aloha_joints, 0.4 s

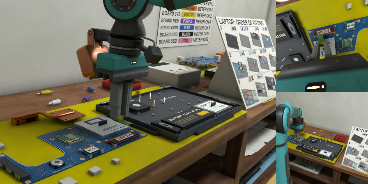R joints -10 -5 115 1 70 25, 583 97 865, 0 1 -100, 26 97 1, 15. Camera 317 675 1086, 36 -90 -27, -91 -39 10
[-0.179, -0.079, 1.999, 0.011, 1.218, 0.440, 0.13]

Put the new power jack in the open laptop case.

[-0.029, 0.016, 1.900, 0.004, 1.222, 0.291, 0.00]
